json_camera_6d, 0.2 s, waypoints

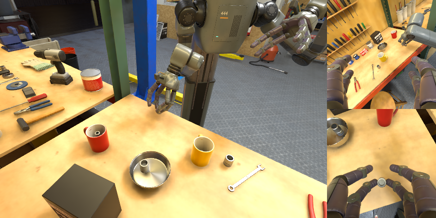R -31 -11 814, -41 87 27, -64 -48 60, 42, tips 22 -31 175, 22 31 176, -22 20 179, -22 -19 179. L 428 -239 643, -74 67 -8, -31 -23 92, 151, tips 22 88 176, 22 -88 176, -22 -88 176, -22 88 176. Camera 578, 4 -80 -60
{"right": {"position": [-0.031, -0.011, 0.814], "rotation": [-0.651, -0.073, -0.755, -0.640, -0.481, 0.599], "gripper": 0.042, "thumb": [0.022, -0.031, 0.175], "index": [0.022, 0.031, 0.176], "middle": [-0.022, 0.020, 0.179], "ring": [-0.022, -0.019, 0.179]}, "left": {"position": [0.428, -0.239, 0.643], "rotation": [-0.595, -0.711, -0.375, -0.309, -0.228, 0.923], "gripper": 0.151, "thumb": [0.022, 0.088, 0.176], "index": [0.022, -0.088, 0.176], "middle": [-0.022, -0.088, 0.176], "ring": [-0.022, 0.088, 0.176]}}

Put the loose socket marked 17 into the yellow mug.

{"right": {"position": [-0.028, -0.012, 0.808], "rotation": [-0.644, -0.067, -0.762, -0.650, -0.477, 0.592], "gripper": 0.042, "thumb": [0.022, -0.031, 0.175], "index": [0.022, 0.031, 0.176], "middle": [-0.022, 0.009, 0.175], "ring": [-0.022, -0.009, 0.176]}, "left": {"position": [0.428, -0.239, 0.643], "rotation": [-0.595, -0.711, -0.374, -0.309, -0.227, 0.923], "gripper": 0.151, "thumb": [0.022, 0.088, 0.176], "index": [0.022, -0.088, 0.176], "middle": [-0.022, -0.088, 0.176], "ring": [-0.022, 0.088, 0.176]}}
